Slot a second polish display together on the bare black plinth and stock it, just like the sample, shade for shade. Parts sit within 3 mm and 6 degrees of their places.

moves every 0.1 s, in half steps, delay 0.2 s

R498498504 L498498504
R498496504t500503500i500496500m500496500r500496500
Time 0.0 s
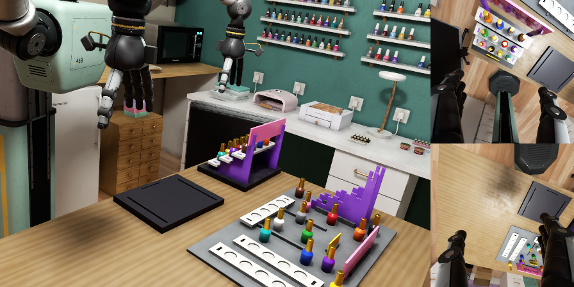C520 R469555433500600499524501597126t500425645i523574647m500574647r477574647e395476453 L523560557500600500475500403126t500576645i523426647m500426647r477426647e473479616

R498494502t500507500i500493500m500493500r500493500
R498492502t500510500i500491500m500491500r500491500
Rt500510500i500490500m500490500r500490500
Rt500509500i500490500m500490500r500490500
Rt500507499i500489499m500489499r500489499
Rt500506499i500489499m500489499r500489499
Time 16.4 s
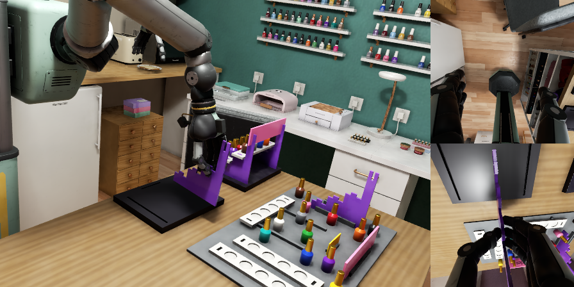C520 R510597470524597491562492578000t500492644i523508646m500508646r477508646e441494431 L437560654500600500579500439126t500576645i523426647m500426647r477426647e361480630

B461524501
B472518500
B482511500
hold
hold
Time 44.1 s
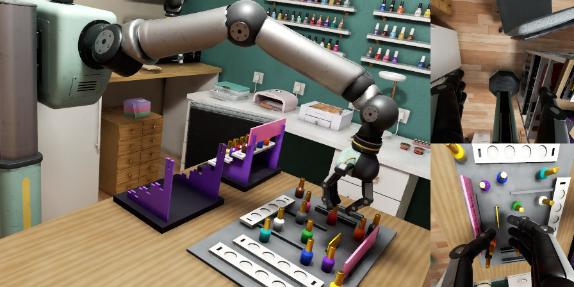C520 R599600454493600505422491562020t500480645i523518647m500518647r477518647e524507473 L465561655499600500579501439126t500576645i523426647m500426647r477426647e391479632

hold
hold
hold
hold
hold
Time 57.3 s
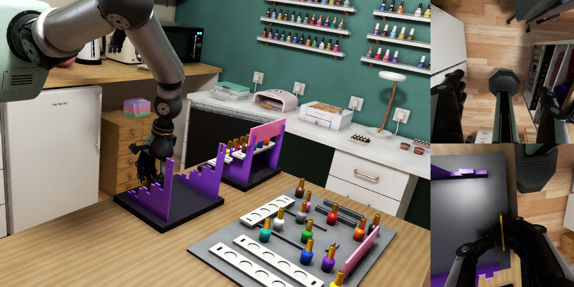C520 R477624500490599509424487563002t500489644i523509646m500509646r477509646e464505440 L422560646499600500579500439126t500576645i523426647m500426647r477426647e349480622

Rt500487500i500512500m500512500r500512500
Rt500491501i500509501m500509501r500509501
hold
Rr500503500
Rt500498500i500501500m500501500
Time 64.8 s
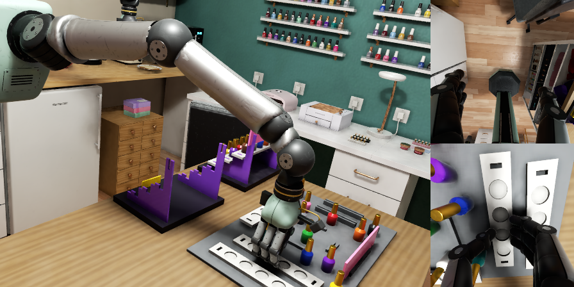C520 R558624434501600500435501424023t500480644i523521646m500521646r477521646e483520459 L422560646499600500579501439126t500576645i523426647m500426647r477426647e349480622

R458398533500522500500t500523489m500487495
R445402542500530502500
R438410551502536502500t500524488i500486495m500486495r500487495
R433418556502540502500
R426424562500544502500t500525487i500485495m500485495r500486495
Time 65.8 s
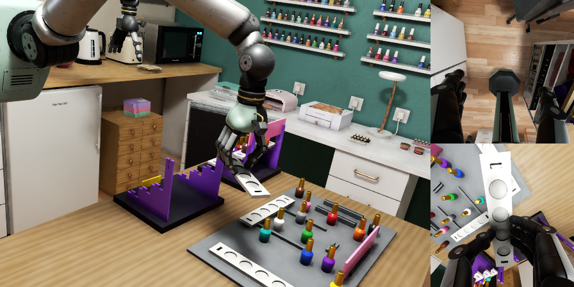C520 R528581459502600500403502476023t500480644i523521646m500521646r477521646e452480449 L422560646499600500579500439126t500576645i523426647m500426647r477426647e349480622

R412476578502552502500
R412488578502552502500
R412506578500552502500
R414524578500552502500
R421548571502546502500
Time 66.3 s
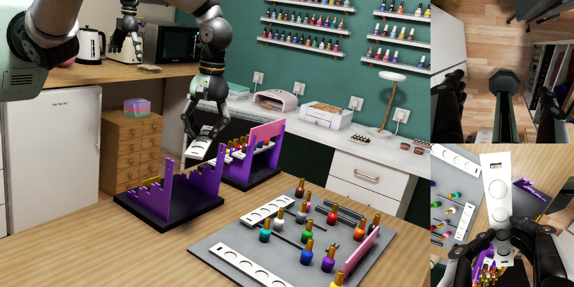C520 R505575480502600499403502525023t500480644i523521646m500521646r477521646e442482439 L422560646499600500579500439126t500576645i523426647m500426647r477426647e349480622

R430568560502540502500
R444588546502532502500
R460600531500524502500
R474604519500514500500
R485600510502508500500
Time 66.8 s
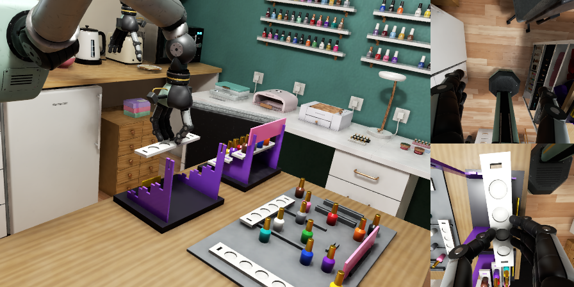C520 R487593496501600499420502559023t500480644i523521646m500521646r477521646e453493437 L422560646499600500579500439126t500576645i523426647m500426647r477426647e349480622

R492578503
R494554499500500498500
R496526500
hold
hold
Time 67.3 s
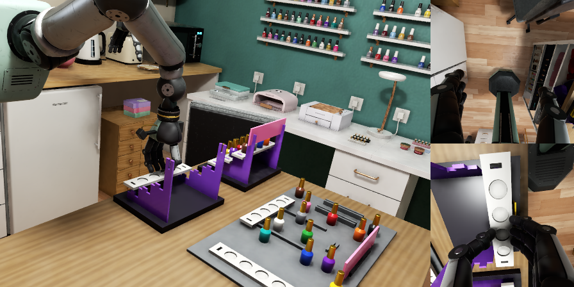C520 R484615498501600499423501564023t500480644i523521646m500521646r477521646e463503439 L422560646499600500579500439126t500576645i523426647m500426647r477426647e349480622

hold
hold
R502496496496500503500
R504492497493502505500
R502496498495502505500
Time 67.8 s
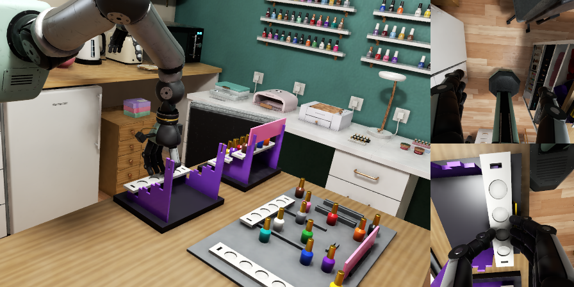C520 R485615497501600498423501564023t500480644i523521646m500521646r477521646e463503440 L422560646499600500579500439126t500576645i523426647m500426647r477426647e349480622

R500504500498500502500
R498506500
R496504498
hold
R498500498
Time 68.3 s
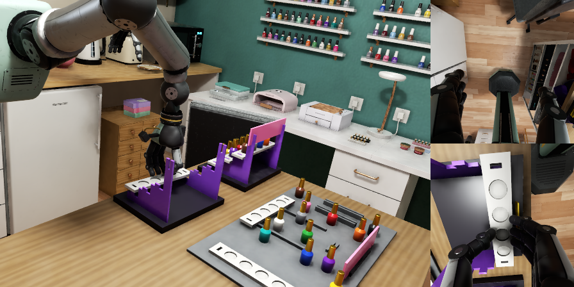C520 R486616497498600496423501564023t500480644i523521647m500521646r477521646e465505441 L422560646499600500579500439126t500576645i523426647m500426647r477426647e349480622

R498500498
R496502500
R496502500
R496502500500502498500
R496500498502502498500
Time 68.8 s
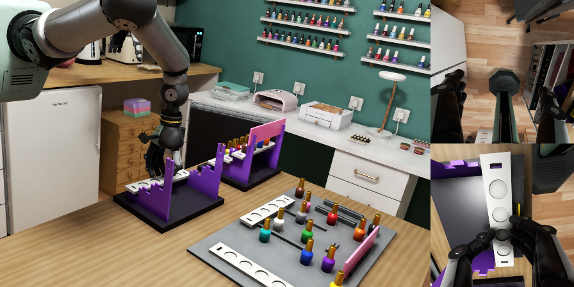C520 R485617497498600496423501564023t500480644i523521647m500521646r477521646e466505441 L422560646499600500579500439126t500576645i523426647m500426647r477426647e349480622

R496500498502500498500
R496498498502498498500
R498498500
R498498500502500498500
R496500500
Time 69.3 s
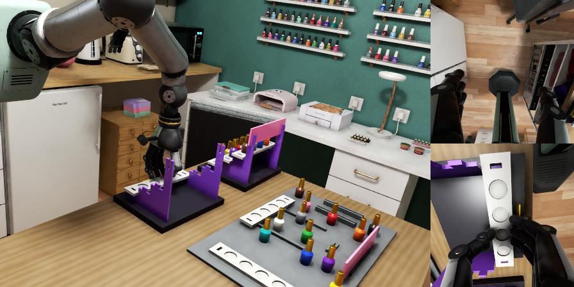C520 R485617497500600498423501564023t500480644i523521647m500521646r477521646e465504440 L422560646499600500579500439126t500576645i523426647m500426647r477426647e349480622

R496502500502500498500
R498506500
hold
R496500500
R496500500
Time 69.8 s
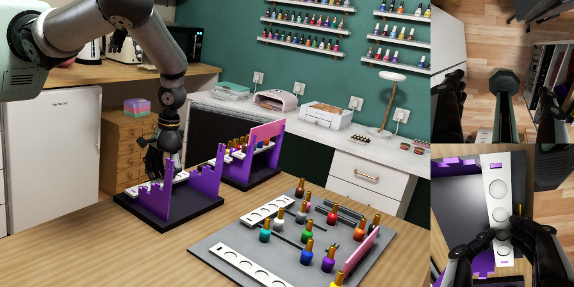C520 R485619497501600499423501564023t500480644i523521647m500521646r477521646e464504440 L422560646499600500579500439126t500576645i523426647m500426647r477426647e349480622

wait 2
Rt500523489i500487495m500487495r500488496
Rt500508496i500496498m500496498r500496498
Rt500495500i500504500m500504500r500504500
Rt500492501i500506500m500506500r500506500
Rt500490502i500507501m500507501r500507501
Rt500494502m500504501r500504501
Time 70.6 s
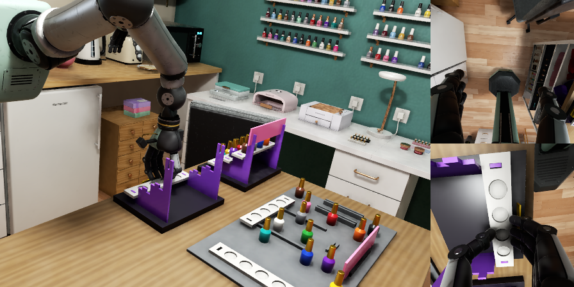C520 R485619497501600499423501564025t500479643i523522646m500522646r477522646e464504440 L422560646499600500579500439126t500576645i523426647m500426647r477426647e349480622

Rt500496500i500501500
R498496498t500499500r500499500
R501482494500502500500m500499500r500499500
R507462489500506500500
R527454463500522498500
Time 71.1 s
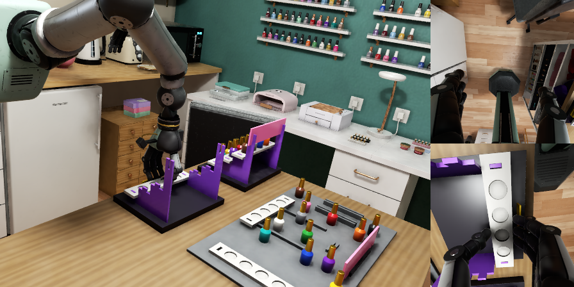C520 R485618496500600499423501564038t500471645i523527646m500527647r477527647e463503440 L422560646499600500579500439126t500576645i523426647m500426647r477426647e349480622

R550458433500540500500
R564468415500550500500
R571478408500554500500
R574486404500556500500
R574488404500556500500
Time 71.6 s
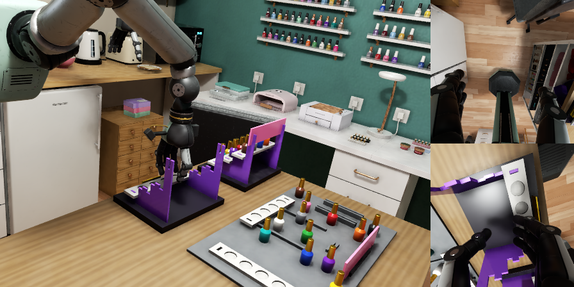C520 R497609481501600499447501585038t500471645i523527646m500527647r477526647e453495436 L422560646499600500579500439126t500576645i523426647m500426647r477426647e349480622

R572492406498556500500
R572494404498556498500
R574498404498556498500
R574502404498556500500
R572508404498556500500
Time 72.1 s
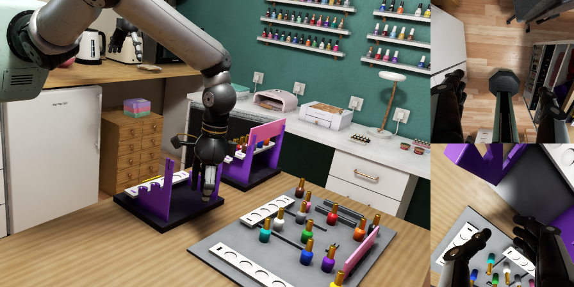C520 R519606455500600500498500600038t500471645i523527646m500527647r477526647e456499436 L422560646499600500579500439126t500576645i523426647m500426647r477426647e349480622

R574510406498556498500
R569514412498552498500
R564518417498548498500
R548524433498538498500
R530530455498526498500
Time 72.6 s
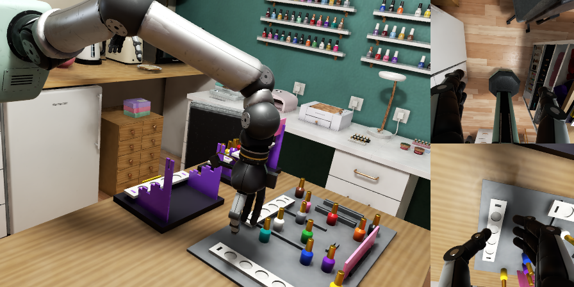C520 R539610430499600500548501588038t500471645i523527646m500526647r477526647e470514442 L422560646499600500579500439126t500576645i523426647m500426647r477426647e349480622

R513524475498514498500
R501508490498506500500
hold
R496496500
hold
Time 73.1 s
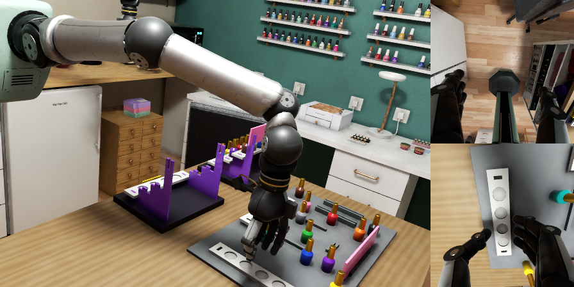C520 R546615421499600499563501578038t500471645i523527646m500526647r477526647e476523446 L422560646499600500579500439126t500576645i523426647m500426647r477426647e348480622

hold
hold
hold
hold
R490496501
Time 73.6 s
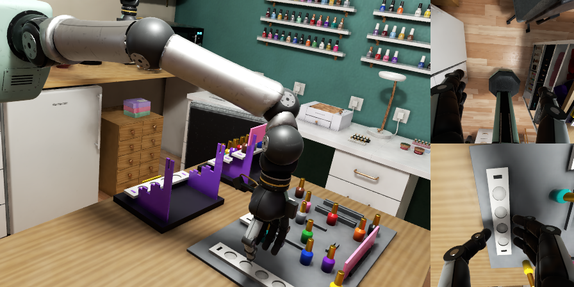C520 R546615421499600499563501578038t500471645i523527646m500526647r477526647e476523446 L422560646499600500579500439126t500576645i523426647m500426647r477426647e349480622

hold
hold
hold
R496498502
R494500501t500501500i500499500m500499500r500499500
R494508499500500498500t500503500m500498500r500498500
